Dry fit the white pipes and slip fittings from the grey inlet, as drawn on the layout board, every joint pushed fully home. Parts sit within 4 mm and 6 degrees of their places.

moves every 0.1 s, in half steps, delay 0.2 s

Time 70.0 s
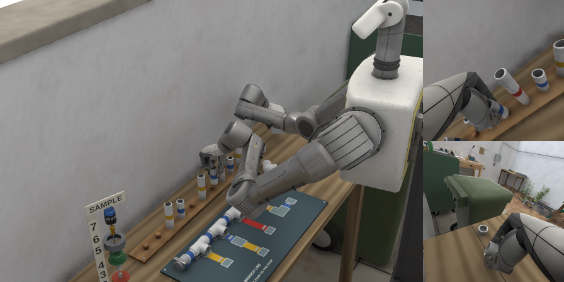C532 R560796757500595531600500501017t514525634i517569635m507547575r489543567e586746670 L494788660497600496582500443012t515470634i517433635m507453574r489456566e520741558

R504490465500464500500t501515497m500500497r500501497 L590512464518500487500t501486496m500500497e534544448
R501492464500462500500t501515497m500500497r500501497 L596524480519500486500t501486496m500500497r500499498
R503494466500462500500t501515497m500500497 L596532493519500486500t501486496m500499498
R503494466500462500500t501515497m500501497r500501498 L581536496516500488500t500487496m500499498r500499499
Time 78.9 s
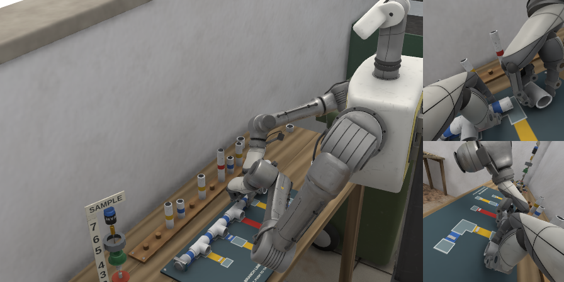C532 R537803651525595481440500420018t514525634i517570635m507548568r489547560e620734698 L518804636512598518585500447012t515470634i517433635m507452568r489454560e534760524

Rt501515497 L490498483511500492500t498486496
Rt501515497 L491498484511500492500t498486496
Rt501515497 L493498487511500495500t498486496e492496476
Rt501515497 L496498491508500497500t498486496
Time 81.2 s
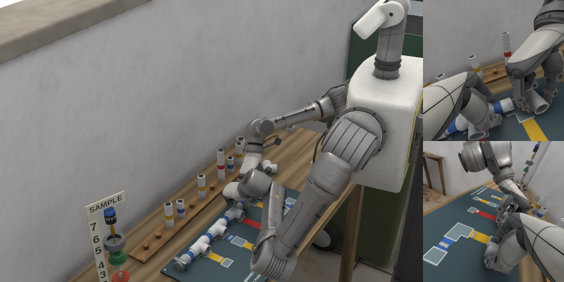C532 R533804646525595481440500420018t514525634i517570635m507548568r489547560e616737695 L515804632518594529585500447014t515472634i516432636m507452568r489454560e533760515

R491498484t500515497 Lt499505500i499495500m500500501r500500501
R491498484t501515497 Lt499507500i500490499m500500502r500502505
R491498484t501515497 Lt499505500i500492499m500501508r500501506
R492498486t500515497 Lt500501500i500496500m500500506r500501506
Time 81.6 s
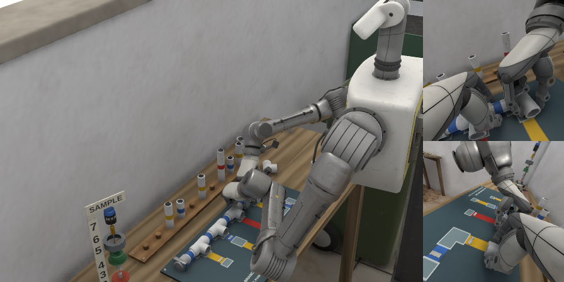C532 R530804642525595481440500420018t514525634i517570635m507548568r489547560e613739693 L515804632518594529585500447019t514475634i516428636m507452568r489454561e533760515

R495498489t500515496 Lm499500507r500501506
Rt501515496 Lt500498500m499501506
Rt501516496i502487496 Lm500500502r500501503
Rt501516497 Lm500500502
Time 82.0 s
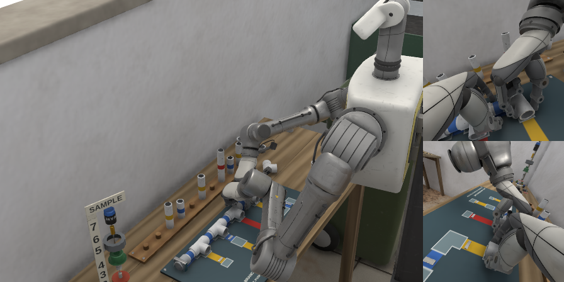C532 R529804640525595481440500420018t514525634i517569635m507548568r489547560e612739692 L515804632518594529585500447025t514478634i516422635m507452575r489456568e533760515

Rt501516497 Lm500500502
Rt501516497 Lm500500502
Rt501516497
R502498496501500502500t500508499i501494499 L498488494t499504501i500496500
R502498496504500505500t500500499i500500501 L492470486t499506500i500494500
Rt500499500i500501500 L490454483t499505500i500495500
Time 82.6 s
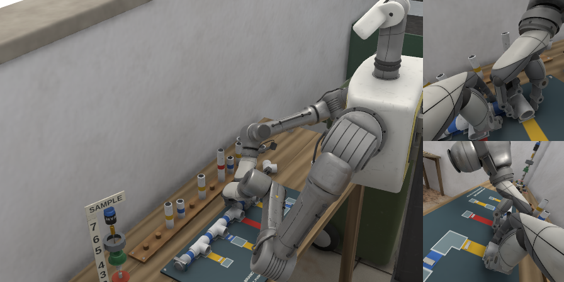C532 R529804640525595481440500420018t514524634i517568635m507548568r489547560e612739692 L515804632518594529585500447024t514477634i516422636m507453580r489457571e533760515

L490446483498504501500
R500498497i500501499 L493456487
Rt500500499i500501500 L495478494
Rt499496500i500505500m500500501
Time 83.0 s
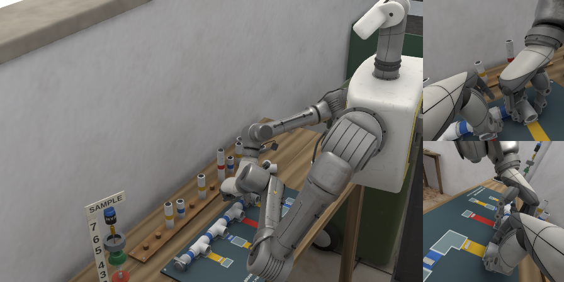C532 R529804639523596482440500420022t514521634i517570635m507548568r489547560e613740692 L513794629518594529584501445032t513482634i516416636m507453580r489457571e529758512

Rt499494499i500511500m500499506r500498505
R502488499t499495500m500498508
R502468499t500499500m499499508r500499506
R504452502t500502500m499500506r500499506
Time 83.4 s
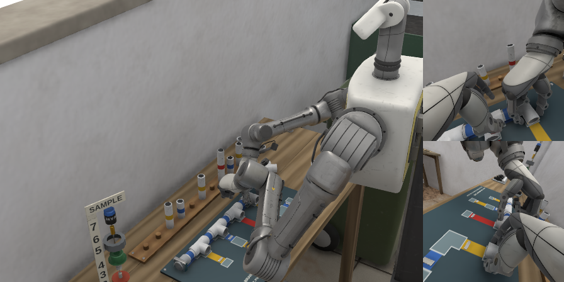C532 R529804639523596482440500420030t513517634i517578635m507547571r489545563e613739693 L513793629518594528584500445032t513482634i516416636m507453580r489457571e529757512

R510446510t501503500r500499505
R521454529t500503500m500500503r500499504
R538468556
R551480574499498498500 L505490511497506502500
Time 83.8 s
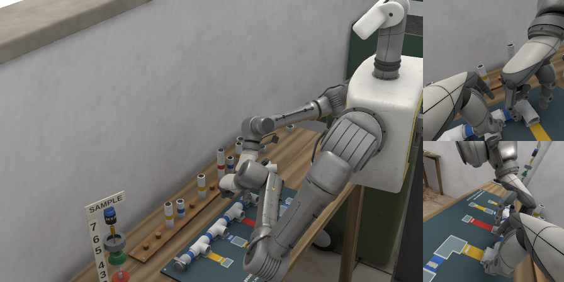C532 R529795640523596482439500420030t513518634i517581635m507547579r489544569e614736696 L513793629518594528584500445032t513482634i516416636m507453580r489457571e529757512

R558488584 L512478533492518506500e460478541
R557490589 L516470553487528509500
R558492591 L518468563485532511500
R556492591500498497500 L521468566487534512500
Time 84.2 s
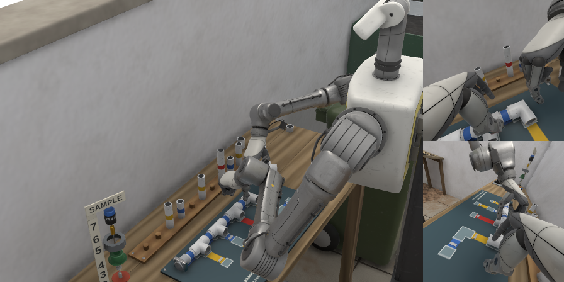C532 R539790655523596482440500420028t514520634i517581635m507547580r489544571e625728703 L514791632518595525580501440032t513482634i516416636m507453580r489457571e525756516

R556494591499498496500 L524470567488536514500
R553494590 L522470565491534514500e463454581
R550496593 L522470565491534514500
R548496594499498498500 L524470564492534516500
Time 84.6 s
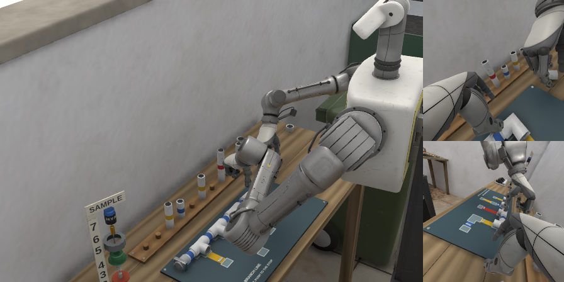C532 R553789678524595482441500420028t514520634i517581635m507547580r489544571e638718709 L519785648512599509560500420032t513482634i516416636m507453580r489457571e514745537

R548498594 L524470564493534517500
R546498595 L524470564493534517500
R545498593500498497500 L524470564495534516500
R546498595 L524472564497534517500
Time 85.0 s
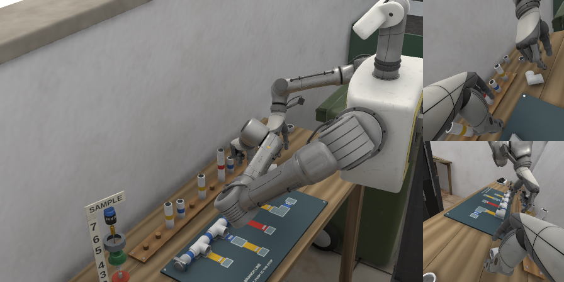C532 R562789697525595481441499419028t514520634i517581635m507547580r489544571e642713711 L522780661502600501541500409032t513482634i516416636m507453580r489457571e511738550

R546498595 L521474564497534517500e500446569
R543498587500500497500 L516478560498534518500e502446565
R538498576 L506486560500534517500
R521498554500498497500 L496496560501534519500
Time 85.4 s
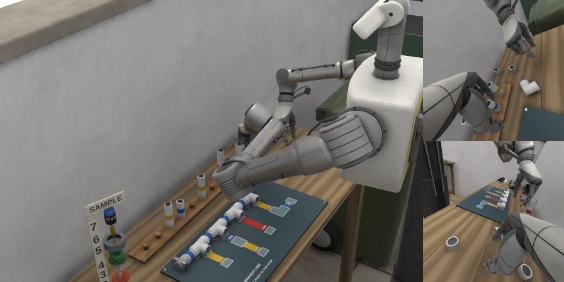C532 R572789718525595481442499419028t514520634i517581635m507547580r489544571e642710712 L527774675489599498516499401032t513482634i516416636m507453580r489457571e510727566

R502496523 L485504558503534518500
R482498488502498496500 L477512554505534516500e513458545
R462498458 L476514549505532516500e510444547
R456498443 L476514542506528515500e510442547
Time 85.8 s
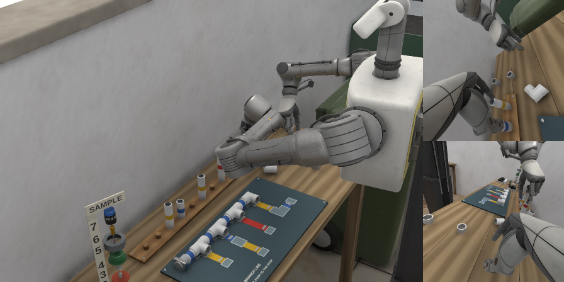C532 R576789731527594480442499418028t514520634i517581635m507547580r489544571e637710713 L525774691474596503487499401032t513482634i516416636m507453580r489457571e513715580

R459498443500498500500 L479512535505524511500e516454543
R470496458 L485506523505516506500e515468531
R486496478 L494500509e512488516
Le507500507
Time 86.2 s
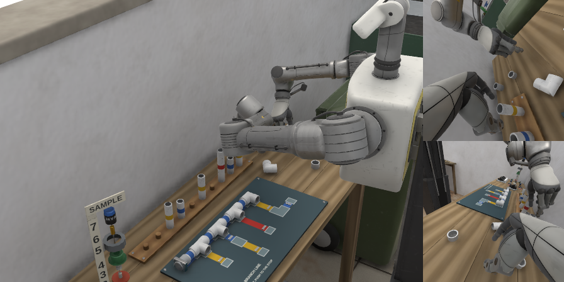C532 R567789720528594481443500418028t514520634i517581635m507547580r489544571e635712712 L520777701466593511467499405032t513482634i516416636m507453580r489457571e515704588

hold
L501498494501500502500
hold
hold
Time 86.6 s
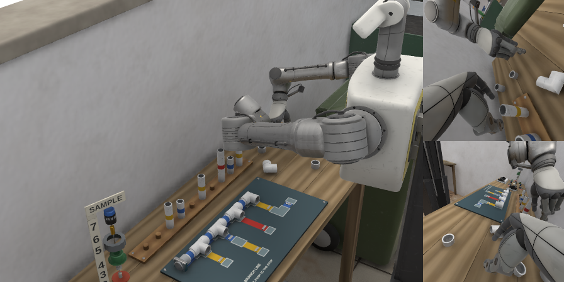C532 R566789719528594481443500418028t514520634i517581635m507547580r489544571e635712712 L519777702465593513466500406032t513482634i516416636m507453580r489457571e515704588

Rt500502500i499498500 L502514496t501495500i500504500
Rt501506500i500494500 L501530494t501494500i500505500
Rt502509500i500491500 L501542494i500505500
Rt502510500i500489500 L502546496t501496500i500506500
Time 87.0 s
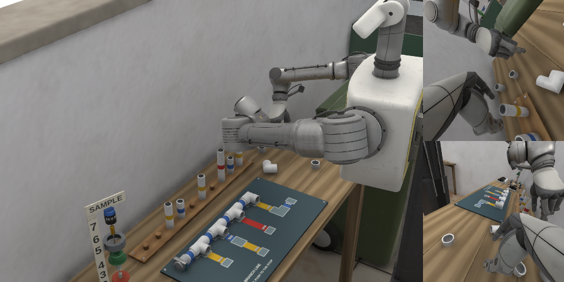C532 R566789719528594481443500418027t514521634i516580635m507547580r489544571e635712712 L519780702465593513466500406029t514480634i516418636m507453580r489457571e516707588

Rt501509500i500489500 L502540496i500505500
Rt501508500i500496500 L502530496t501497500i500506500
Rt500502500i500496500 L501514494t501497500i500506500
Rt500502500 Lt501497500i500506500
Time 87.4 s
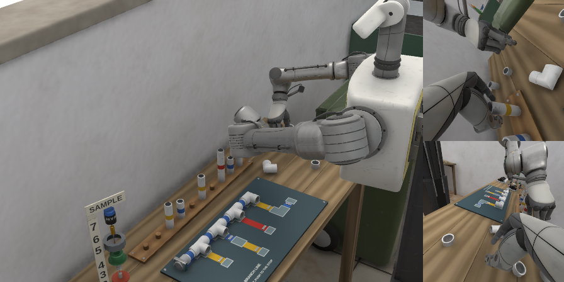C532 R566789719528594481443500418009t516532634i517568635m507547580r489544571e635712712 L519789702465593513466500406020t514475634i516424636m507453580r489457571e521712589

Rt500499500i500499500 L501500494t500497501i500506500
Rt500505499i501494498m500500499r500500499 Lt500497501i500506500
Rt500501500i500499500m500501500r500499500 Lt500501500i500506500
Ri500499500 Lt500496499i500505499
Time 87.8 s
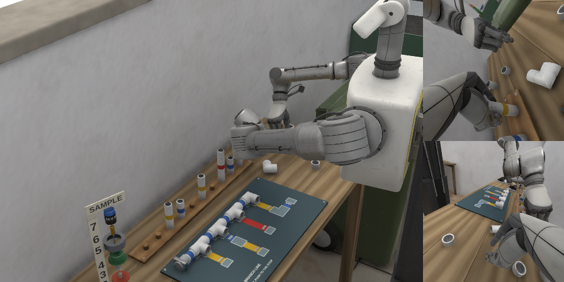C532 R566789719528594481443500418006t516534634i517566635m507547580r489544571e635712712 L519790701465593513466500406014t515472635i517431636m507453579r489457571e521713589

Rt500505499i501495499m500500498r500500498 Lt501490497i502509497m500500498r500500498
Rt500500501i500501501m500499500r500501500 L502496496t501484496i502513495m500500497r500500497
Rt500503499i500498499 L502478496t501484496i502513495m500500497r500500497
Rt499498501i499504501m500500501 L503460493t501489498i501509497m500500497r500500497
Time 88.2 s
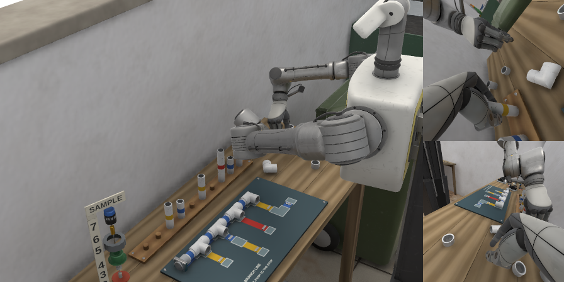C532 R566789719528594481443500418002t516537634i517562635m507547580r489543571e635712712 L519790702465593513466500406013t515472634i517434636m507453579r489457571e521713589

Rr500500501 L507452483501496504500t500493499i501505499m500500497r500500497e471478491
L515452472503492510500t500493499m500500497r500500497e467478485
L524464458505486516500t500492498i501507498m500500497r500499497e472490481
L531480448505482521500t500491498i501509497m500500497r500499497e484512477
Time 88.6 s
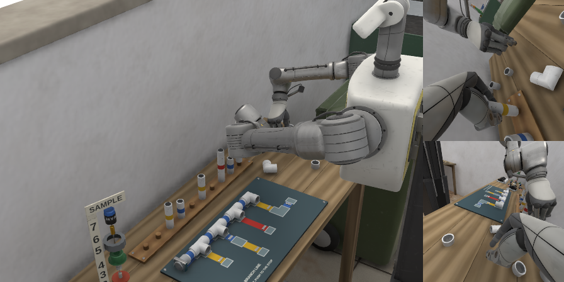C532 R566789719528594481443500418003t516537634i517564635m507547580r489544571e635712712 L520783700462592513468500405012t515471634i517433636m507452574r489457566e515709586

L535496440506480525500t500490498i501511497m500500497e499532478
L538506436507478530500t501488497i502512496m500500497r500499498e511540485
L540510432505478531500t501487496i502513496m500499497
R498498494 L541512431503478528500t501485496i502514495r500499498e527548490
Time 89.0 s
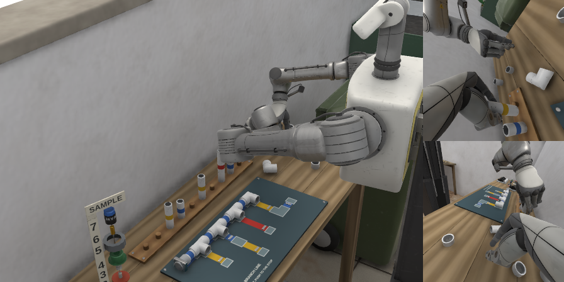C532 R566789719528594481443500418003t516536634i517564636m507547580r489544572e635712712 L525779689446584511481500402012t515471634i517433636m507452571r489456563e512714580

R486498478 L542510425501482522500t501485496r500499499e524548485
R473500456 L545510418499488516500t501485496e514540478
R459502436 L543510410499496506500t501485497e497530468
R449502423 L544510407498500497500t501485496e484524457
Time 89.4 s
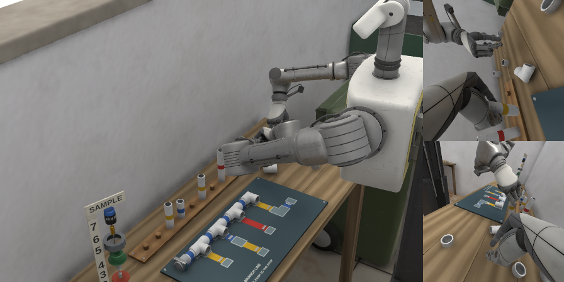C532 R565789717528594481443500418003t516536634i517564636m507547580r489544572e635713712 L532780676432573505494501400012t515471634i517434635m507451568r489454561e515721577

R444502415 L539510407496506488500t501485496e475520449
R441502412 L538508413496512481500t501485496e469514443
R441502412 L534508424495514476500t501486496e464506440
R443504411 L528506436494516475500t501486496
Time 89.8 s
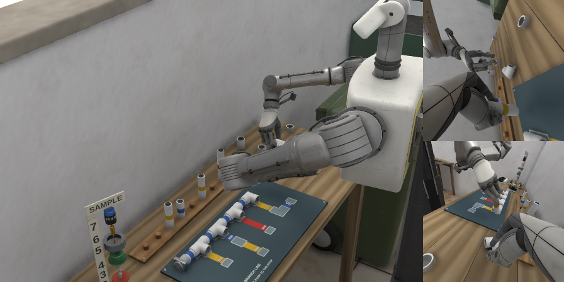C532 R553790700528594481443500418003t516536634i517564636m507547580r489544572e629718710 L542782654435576506492501400012t515470634i517433635m507451568r489454561e510727564

R440504410 L522504445493520470500t501486496
R440504410 L518502453492522469500t501486496
R440502410 L514502455489522468500t501486496
R441502412 L513502456489522468500t501485497
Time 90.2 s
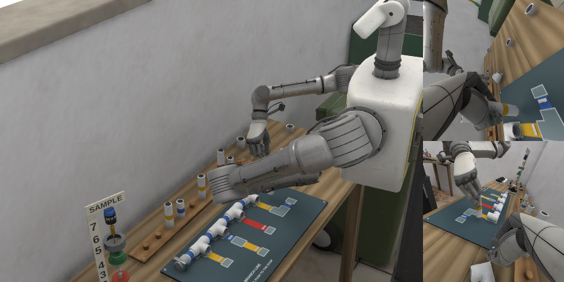C532 R540791681528594481443500418003t516536634i517564636m507547580r489544572e620724706 L548784642452587511479501402012t515471634i517434635m507451568r489454561e501726551

R441502412e440522475 L514502458489522468500t501485497e460464458
R442502409 L517504458487522468500t501485496e461456466
R441504412 L517504458487524468500t501485496e464452474
R446506418 L515504459485524469500t501485496
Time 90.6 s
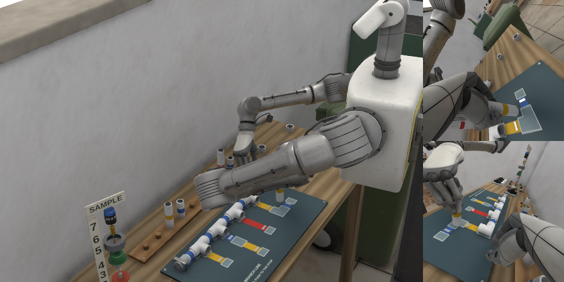C532 R527792662529594481443500418003t516536634i517564636m507547580r489544572e608729700 L552785633475596510464500407012t515471634i517434635m507451568r489454561e493719542

R460518438 L515504459483522470500t500486496
R477530462 L513506463485520472500t500486496
R493540483 L502516479488516479500t500486496
R503542493 L488524497491510487500t500485496
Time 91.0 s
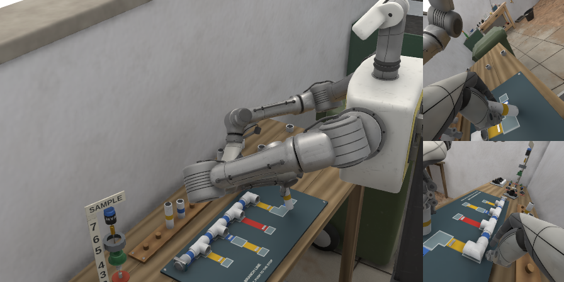C532 R517795647529594481443500418003t516537634i517565636m507547580r489544572e599733694 L556786625495600503450500413012t515470634i517433635m507451568r489454561e489711540

R508530497 L475526513495506494500t500485496
R508514494 L463524524t500485496
R506504495 L458524528t500486496
L457524529t500486496
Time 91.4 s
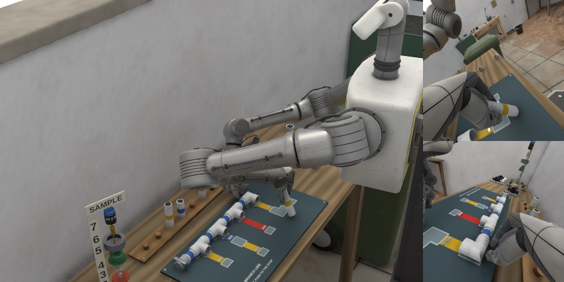C532 R516803645528594481443500418003t516537634i517565636m507547580r489544572e598736690 L554790624505600496443500418012t515471634i517433635m507451568r489454561e486704543

L462530525t500485496
L465534523500500500500t500485496
L471538518498500497500t500485496
L478536514496500495500t500485496
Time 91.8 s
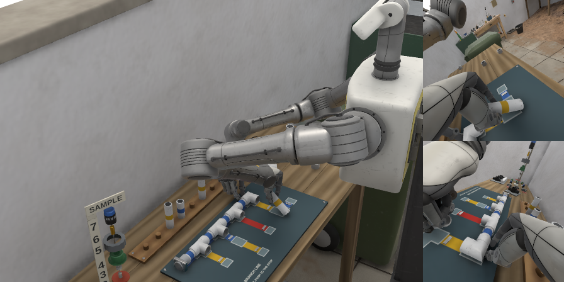C532 R516804645528594481443500418003t516537634i517565636m507547580r489544572e598737690 L545796630506600496443500418012t515471634i517434635m507451568r489454561e487700549

L489524508491500487500t500485496
L494510505487500482500t500485496
L492498503492498489500t500487497i502512497r500499499
Lt500488497i502511497
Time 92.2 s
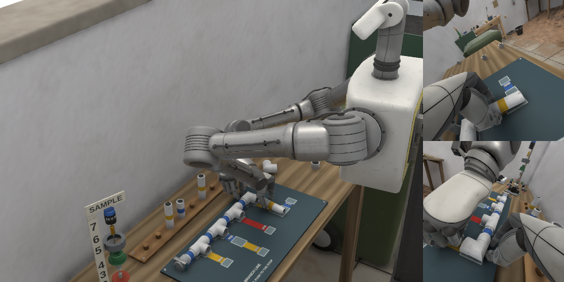C532 R516804645528594481443500418003t516537634i517565636m507547580r489544572e598737690 L540804633514599491442500418012t515471634i517434635m507451568r489454561e492689568

Lt500490498i502509498
Lt500494498i501506498r500500501
Lt499494499m500500501r500501502
R502500499 Lt499494499
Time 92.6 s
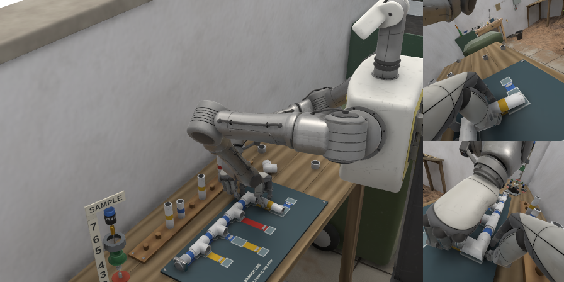C532 R517804645528594481443500418003t516537634i517565636m507547580r489544572e598737690 L539804634517598488443500418012t515471634i517433636m507451568r489453560e493686571

Lt500493499m500501502
Lt500493499
Lt500493499r500500501
L504498495t500493498
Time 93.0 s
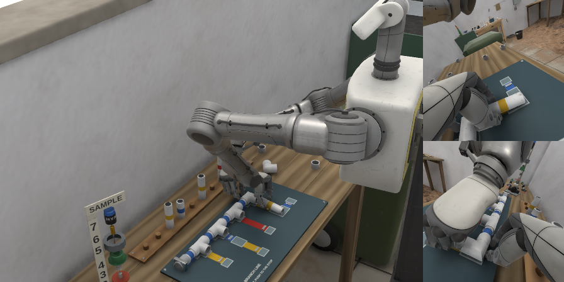C532 R517804645528594481443500418003t516537634i517565636m507547580r489544572e598737690 L539804634517598488443500418013t515471634i517433635m507452570r489454562e493686571

Lt500493498
L505498496t500493498
Lt500493499
Lt500493499
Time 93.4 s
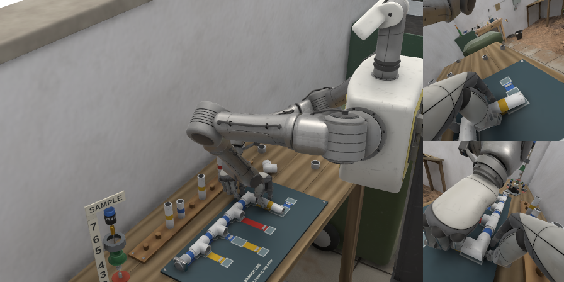C532 R516804645528594481443500418003t516537634i517565636m507547580r489544572e598737690 L540804634517598488443500418012t515471634i517433635m507452570r489454563e493686571

L500500497500498500500t500493499
R503498498 L497502500500494500500t500493498
L494502502500494500500t500493498
R502496496 L492500503
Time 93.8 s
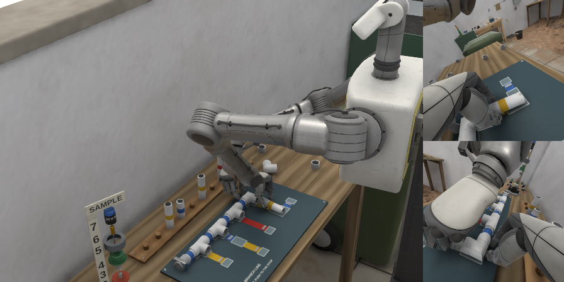C532 R517804645528594481443500418003t516537634i517565636m507547580r489544572e599737690 L540804634517598488444500417012t515471634i517433635m507452570r489454563e493687570

L492498506
L490498507
L490496507e510490517
L489496505e510494517
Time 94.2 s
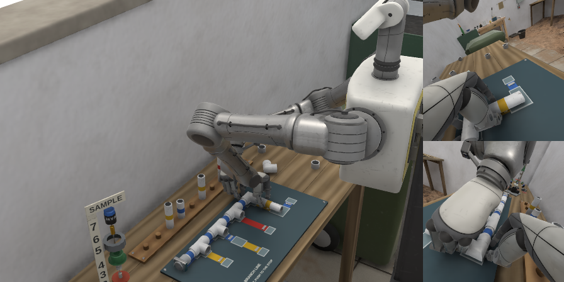C532 R517804645528594481443500418003t516537634i517565636m507547580r489544572e599737690 L537805636518598489445500416012t515471634i517433635m507452570r489454563e495685573

L490498503e512490521
L492498503e515488524
L495496504e512492521
Le507492510
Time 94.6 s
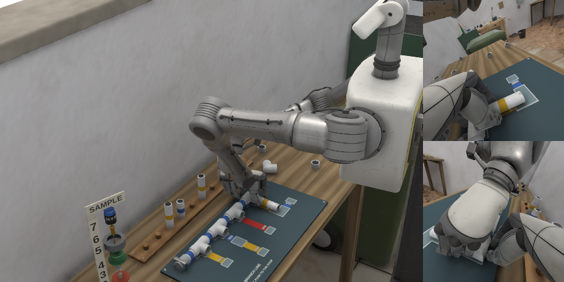C532 R517804645528594481443500418003t516537634i517565636m507547580r489544572e599737690 L535804637518598488446500416012t515471634i517433635m507452570r489454563e496684576

R500500500
R496498501
R496498501
hold
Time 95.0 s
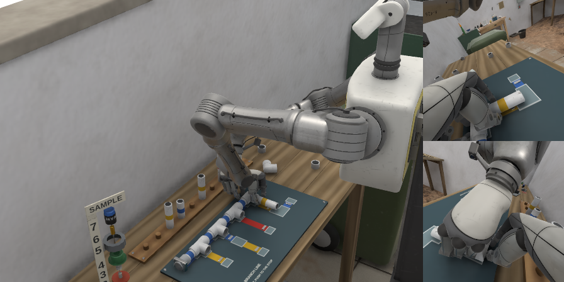C532 R517804645528594481443500418003t516537634i517565636m507547580r489544572e598737690 L534804638517598488446500416012t515471634i517433635m507452570r489454563e496683576

hold
hold
R500498497
R500494497t500499500i500501500
R494478502t499495500i499505500
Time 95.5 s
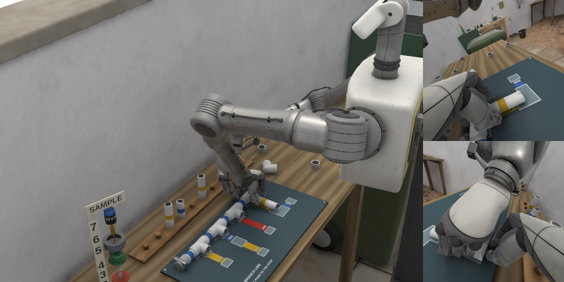C532 R516804646528594481443500418003t516537634i517565636m507547580r489544572e598737690 L534804638517598488446500416012t515471634i517433635m507452570r489454563e496683576

R490462507t499492500i500508500
R489452513500504500500t498490500i499510500
R494450519502508503500t498489500i499511500
R510464535505516506500t498489500i499511500
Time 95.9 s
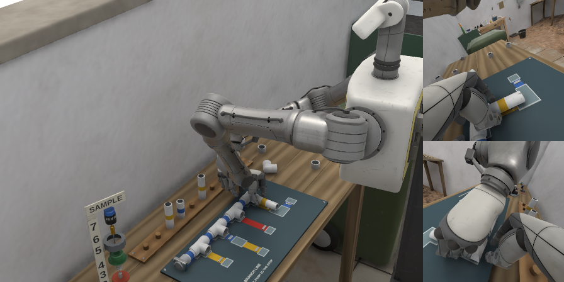C532 R514798647528594481443500418012t515531634i517570635m507547580r489544572e597734692 L534804638517598489446500416012t515471634i517433635m507452570r489454563e496683576

R528482546509526509500t498489500i500511500
R541494554510532510500i501508500
R545498556511534512500
R545500556514534512500i500502500
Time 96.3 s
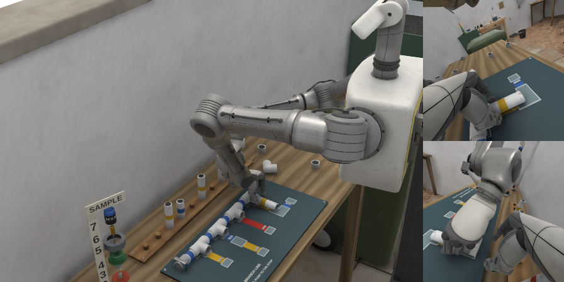C532 R516793654522596481434500425030t513519635i516583636m507547580r489544572e606732697 L534804638518598489446500416012t515471634i517433635m507452570r489454563e496683576

R543498556515534511500
R543498556514534509500
R544500554516534508500
R544500554516534508500
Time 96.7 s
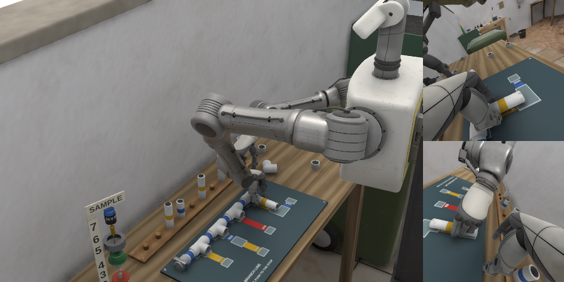C532 R525792667509599487417500445037t513515635i516587636m507547580r489544572e626732701 L534804638517598488446500416012t515471634i517433635m507452570r489454563e496683576

R544500554516534505500
R543500556518534504500
R540502555518534504500 L502500496500498500500
R537502552517532503500 L500502497497498492500
